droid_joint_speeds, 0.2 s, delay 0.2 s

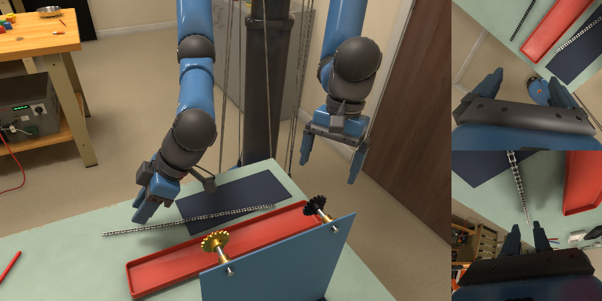R joints -14 35 60 -34 -89 81, 666 -201 896, 20 -53 -83, 93 36 0, 29. L joints -5 16 108 2 -114 159, 535 172 958, 16 -4 -99, -45 -89 -4, 94. Torso joints 707. Camera 1048 48 1383, -77 -14 -62, -17 98 -1

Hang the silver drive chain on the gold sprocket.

[-0.05, 0.13, -0.57, -0.27, 0.28, 0.40, 0.70, 0.00, 0.00, 0.00, 0.00, 0.00, 0.00, 0.00, 0.000]
